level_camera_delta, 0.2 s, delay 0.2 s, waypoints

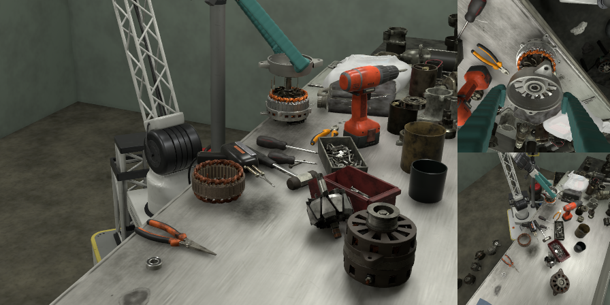R 184 513 1860, 61 77 19, -29 -1 96, 135. Camera 715, 0 41 91, 100 0 0

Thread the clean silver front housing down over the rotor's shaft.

R498510500500500501486
